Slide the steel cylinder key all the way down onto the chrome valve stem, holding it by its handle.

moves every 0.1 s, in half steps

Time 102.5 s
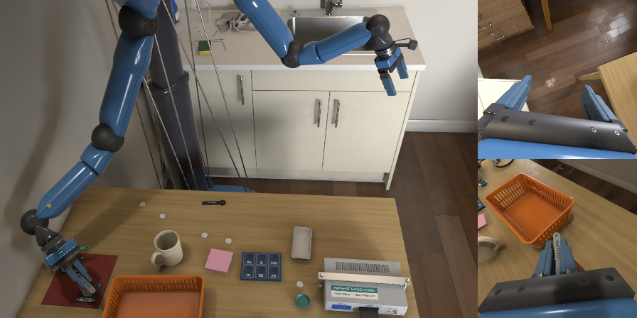C544 R373767406558565450435500424014e387701493 L628714559541589482441511420094e538699598

hold
hold
hold
R498500501
R498502501
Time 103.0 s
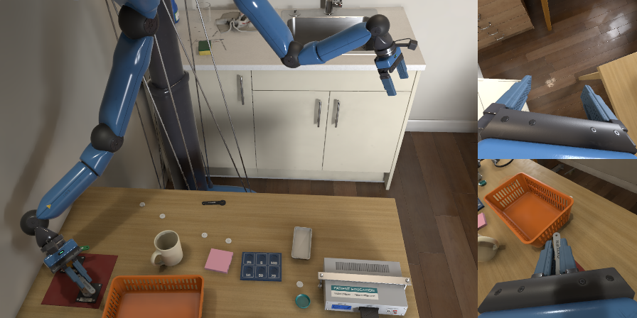C544 R373767406558565450435500424014e387701492 L628714559541589482441511420094e538699598

hold
hold
R500502500
hold
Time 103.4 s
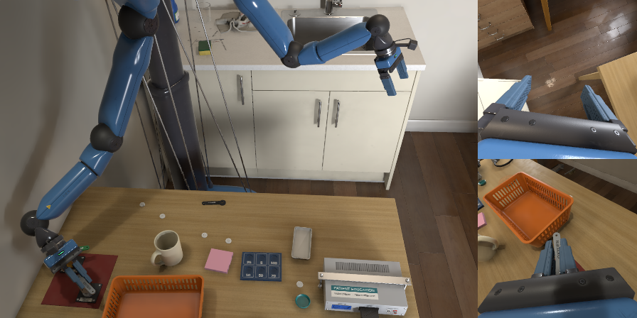C544 R373768406558565450435500424014e387700492 L628714559541589482441511420094e538699598

R500504500
R498508501
R498512501
R500510500
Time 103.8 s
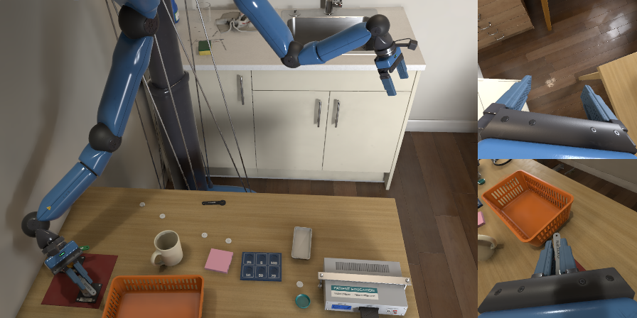C544 R373770406558564450435500424014e386700491 L628714559541589482441511420094e538699598

R500508500
R500506500
R500504500
hold
